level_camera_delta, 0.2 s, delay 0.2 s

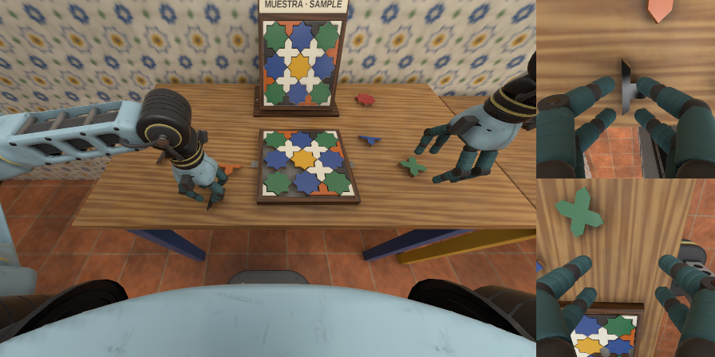R 378 318 244, 0 100 0, 4 0 -100, 63, tips 19 -40 131, 19 39 131, -19 39 131, -19 -39 131. L -150 397 215, 0 100 0, 100 0 -6, 19, tips 19 18 131, 19 -18 131, -19 -18 131, -19 18 131. Base. Head 0 57. Camera 439, 0 84 54, 100 0 0

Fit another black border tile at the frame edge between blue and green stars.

R500500500500500500501t500500500i500500500m500500500r500500500 L500505500500500500501t500500500i500500500m500500500r500500500 B500500500 E499500
